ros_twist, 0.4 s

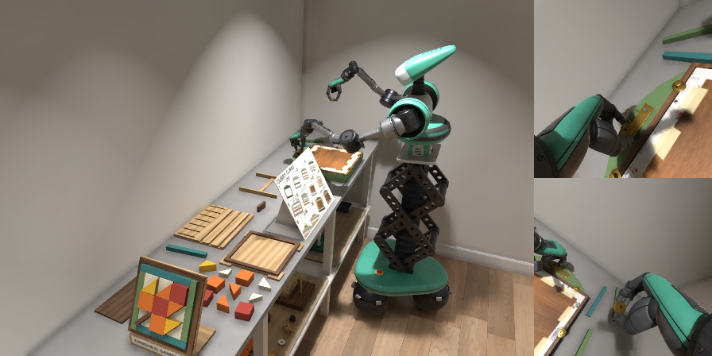R 531 -236 352, 0 0 -100, 100 1 0, 17, tips 15 29 124, 24 62 125, 6 62 125, -10 43 56, -22 42 51. L 655 10 88, 0 0 -100, -92 39 0, 9, tips 16 -30 124, 15 -63 125, 7 -45 63, -10 -43 56, -22 -42 51. Base. Camera -218 2324 1089, 38 -82 -43, -91 -42 0

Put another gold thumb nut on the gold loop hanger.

right_twist: {linear: {x: 0.000, y: 0.000, z: 0.000}, angular: {x: 0.00, y: 0.00, z: 0.00}}
right_gripper: {position: 0.002}
right_thumb: {thumb_x: 0.000, thumb_y: 0.000, thumb_z: 0.000}
right_index: {index_x: 0.000, index_y: 0.000, index_z: 0.000}
right_middle: {middle_x: 0.000, middle_y: 0.000, middle_z: 0.000}
right_ring: {ring_x: 0.000, ring_y: 0.000, ring_z: 0.000}
right_little: {little_x: 0.000, little_y: 0.000, little_z: 0.000}
left_twist: {linear: {x: 0.000, y: -0.001, z: -0.015}, angular: {x: 0.00, y: 0.00, z: 0.00}}
left_gripper: {position: 0.000}
left_thumb: {thumb_x: 0.000, thumb_y: 0.000, thumb_z: 0.000}
left_index: {index_x: 0.000, index_y: 0.000, index_z: 0.000}
left_middle: {middle_x: 0.000, middle_y: 0.000, middle_z: 0.000}
left_ring: {ring_x: 0.000, ring_y: 0.000, ring_z: 0.000}
left_little: {little_x: 0.000, little_y: 0.000, little_z: 0.000}
cmd_vel: {linear: {x: 0.000, y: 0.000}, angular: {z: 0.000}}
